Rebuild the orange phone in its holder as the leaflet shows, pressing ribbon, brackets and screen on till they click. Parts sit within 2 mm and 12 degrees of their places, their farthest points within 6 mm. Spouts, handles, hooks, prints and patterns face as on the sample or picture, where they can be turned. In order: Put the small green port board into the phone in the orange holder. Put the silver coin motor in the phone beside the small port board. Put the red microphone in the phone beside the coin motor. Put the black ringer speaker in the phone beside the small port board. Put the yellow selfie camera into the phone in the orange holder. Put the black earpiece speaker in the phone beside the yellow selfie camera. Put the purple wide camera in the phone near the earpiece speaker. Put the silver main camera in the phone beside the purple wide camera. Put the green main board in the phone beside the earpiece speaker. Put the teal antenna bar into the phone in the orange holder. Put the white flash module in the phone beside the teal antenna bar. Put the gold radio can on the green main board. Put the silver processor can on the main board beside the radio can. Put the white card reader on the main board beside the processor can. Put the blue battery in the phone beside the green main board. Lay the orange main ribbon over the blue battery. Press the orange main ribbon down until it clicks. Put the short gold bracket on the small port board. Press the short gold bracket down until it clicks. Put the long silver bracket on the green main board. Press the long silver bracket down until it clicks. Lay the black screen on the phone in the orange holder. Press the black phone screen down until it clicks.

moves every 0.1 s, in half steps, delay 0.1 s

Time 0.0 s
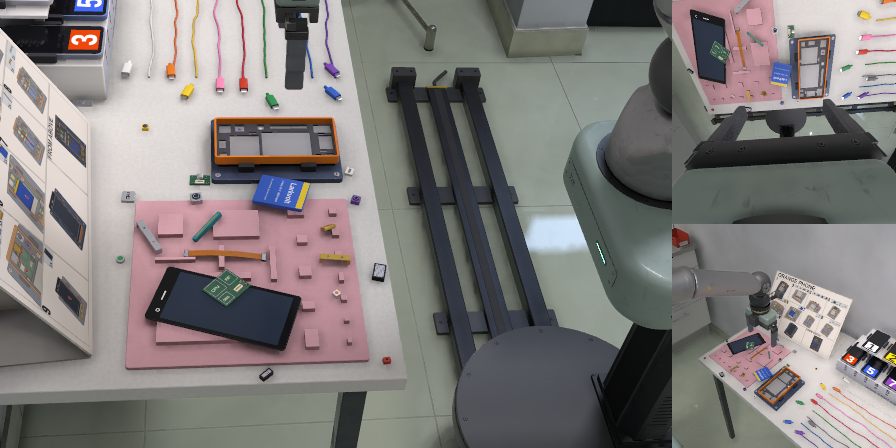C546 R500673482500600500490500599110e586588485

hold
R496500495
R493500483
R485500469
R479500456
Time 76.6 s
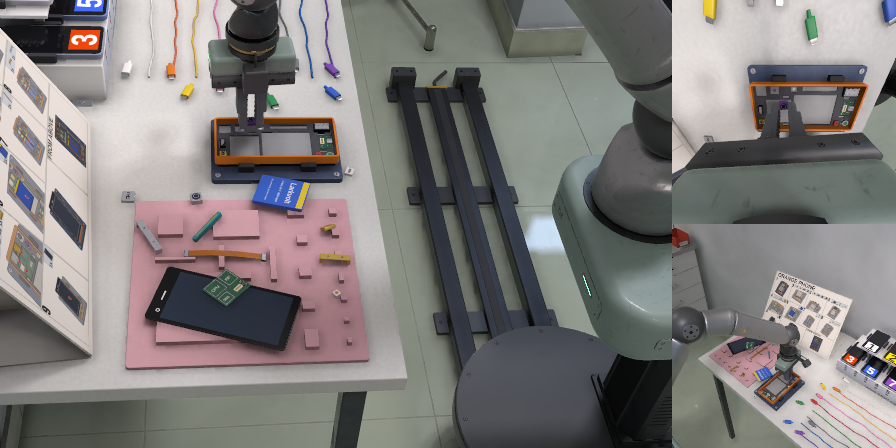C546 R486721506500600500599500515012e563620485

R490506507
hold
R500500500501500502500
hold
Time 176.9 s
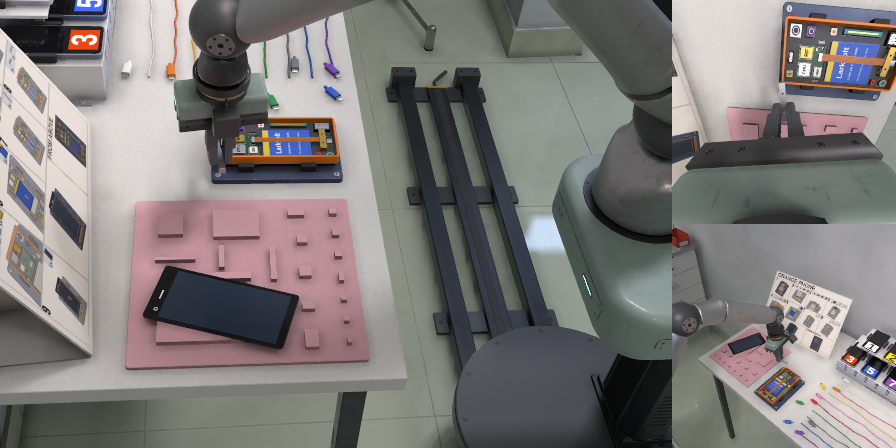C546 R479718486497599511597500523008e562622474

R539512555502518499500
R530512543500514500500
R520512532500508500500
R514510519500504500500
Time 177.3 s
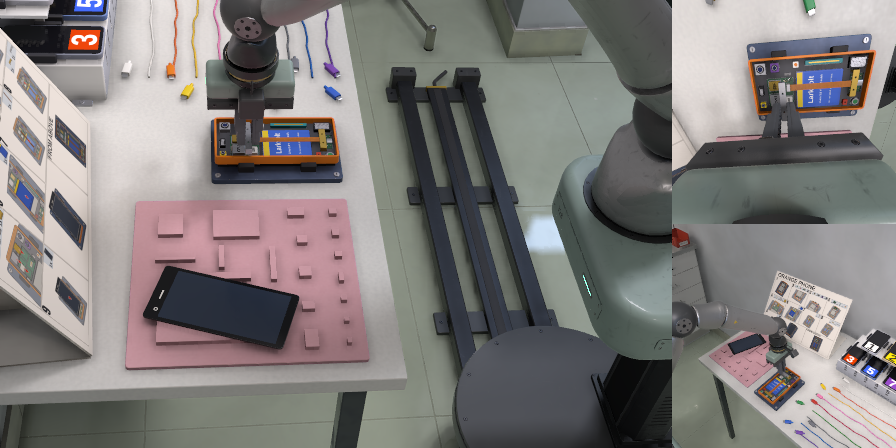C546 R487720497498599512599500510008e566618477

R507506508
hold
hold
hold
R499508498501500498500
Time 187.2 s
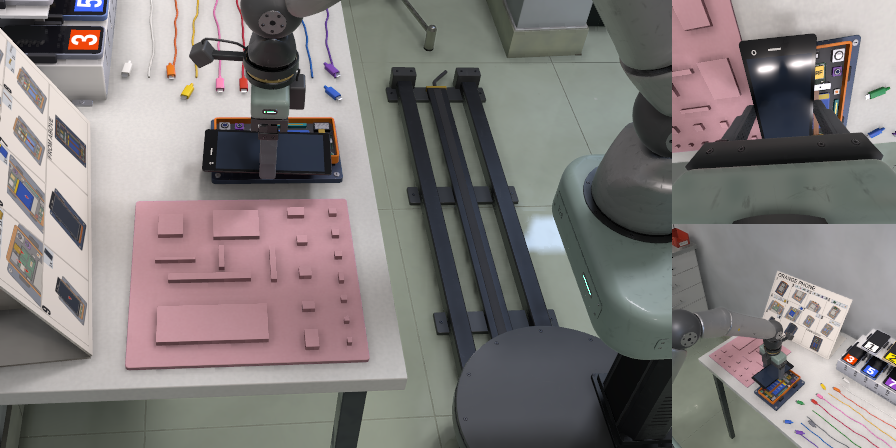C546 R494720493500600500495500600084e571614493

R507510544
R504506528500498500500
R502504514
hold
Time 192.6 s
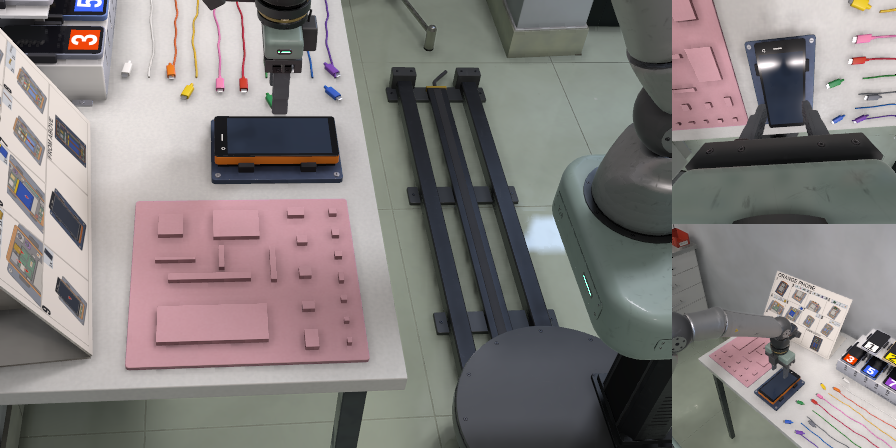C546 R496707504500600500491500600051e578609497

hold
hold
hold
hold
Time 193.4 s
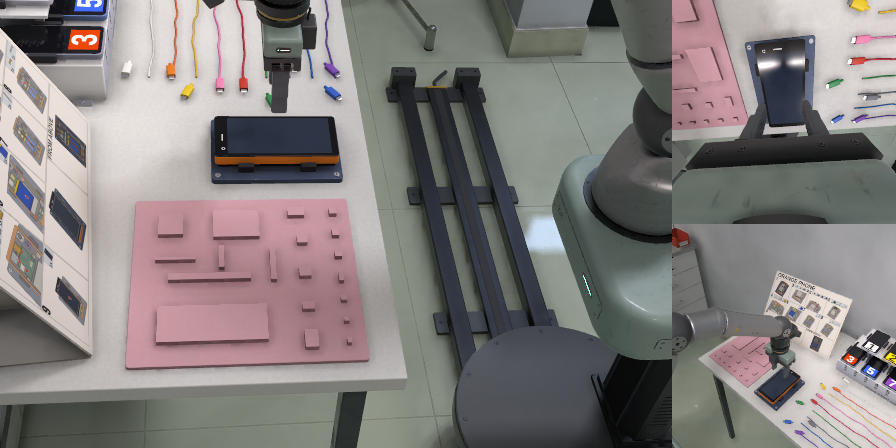C546 R496706504500600500491500600051e578609497

done
